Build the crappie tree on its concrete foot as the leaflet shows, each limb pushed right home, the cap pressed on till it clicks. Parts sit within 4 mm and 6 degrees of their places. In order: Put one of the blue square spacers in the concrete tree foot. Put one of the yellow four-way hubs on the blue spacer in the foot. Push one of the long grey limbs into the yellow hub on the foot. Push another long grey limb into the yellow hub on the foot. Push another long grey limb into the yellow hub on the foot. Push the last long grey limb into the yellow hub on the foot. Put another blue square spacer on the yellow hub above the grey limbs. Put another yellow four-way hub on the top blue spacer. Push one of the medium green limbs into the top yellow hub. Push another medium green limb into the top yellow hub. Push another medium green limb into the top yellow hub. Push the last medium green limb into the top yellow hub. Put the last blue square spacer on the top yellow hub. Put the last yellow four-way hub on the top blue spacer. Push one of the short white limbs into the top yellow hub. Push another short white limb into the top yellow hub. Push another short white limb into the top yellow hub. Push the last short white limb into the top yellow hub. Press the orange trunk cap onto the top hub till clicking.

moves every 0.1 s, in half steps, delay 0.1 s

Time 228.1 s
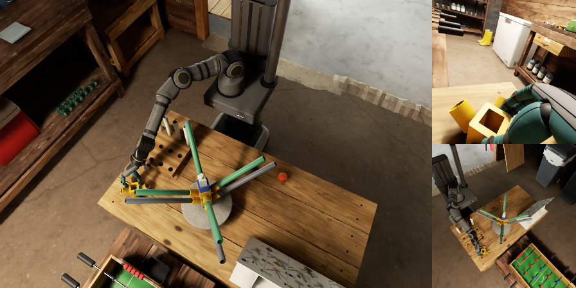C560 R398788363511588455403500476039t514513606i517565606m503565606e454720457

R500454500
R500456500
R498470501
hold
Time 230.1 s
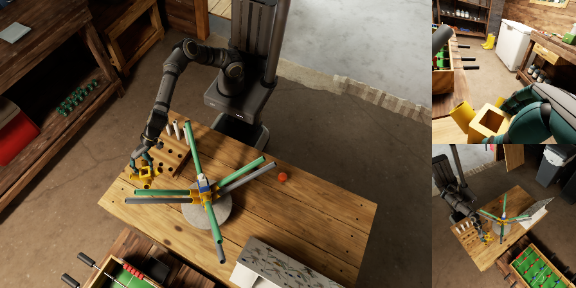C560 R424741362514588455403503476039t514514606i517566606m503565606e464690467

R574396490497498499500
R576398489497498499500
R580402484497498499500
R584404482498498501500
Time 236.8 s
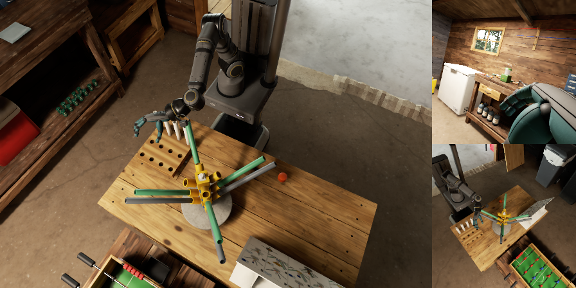C560 R429708379454572448412457519062t510499604i518573606m504573606e492670475

R403508577488520529500e484502513
R402510580488518529500
R405512585487516530500
R410514587487512530500
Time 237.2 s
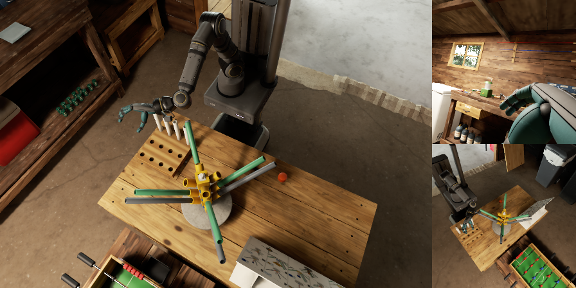C560 R411709394435558450424443532062t510499604i518573606m504573606e490670477

R416516593486508528500
R420520597485502526500
R429526604482496526500
R441534609482488521500
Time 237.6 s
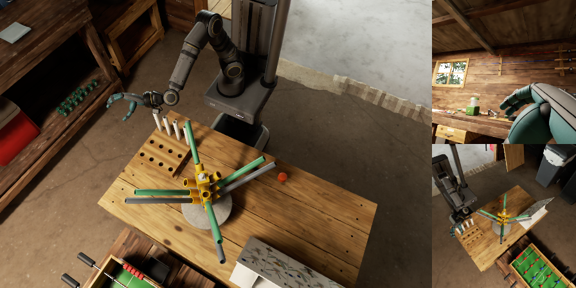C560 R396712411425541448437434541062t510499604i518573606m504573606e487671480

R458546611481478515500
R476554608481468508500
R495562596482462501500
R511566580485460492500e473510546
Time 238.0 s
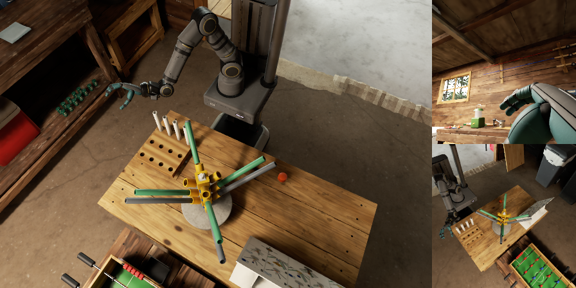C560 R389718428428528437438433540062t510499604i518573606m504573606e482672485

R523568565485460485500
R529568555488460482500
R533570544490462478500
R534570538491462475500
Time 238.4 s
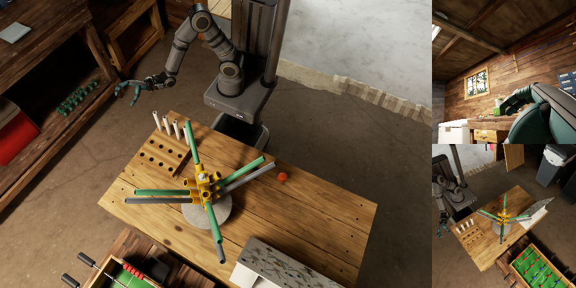C560 R394732442450526417423442528062t510499604i518573606m504573606e478674493

R537568530490464473500
R538568525492464472500
R538570520494464472500
R537570519494466472500
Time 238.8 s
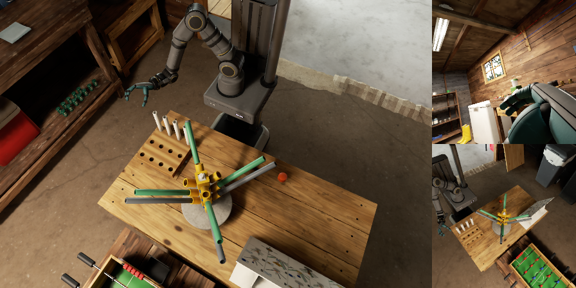C560 R401744447474527407411457512062t510499604i518573606m504573606e473677499

R536572517493468470500
R537572514495468469500
R535572511494468467500
R536572508495470466500
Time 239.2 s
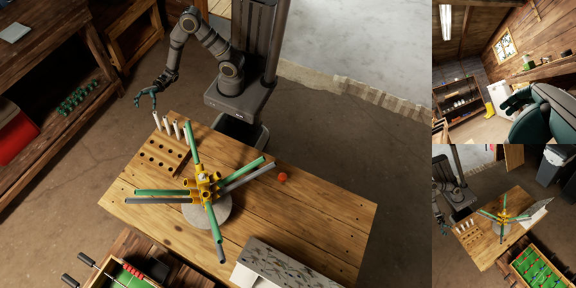C560 R409757450499525403403475495062t510499604i518573606m504573606e467683504

R533570507496472468500
R532566505496474471500
R527554504496478475500
R522542502499484480500
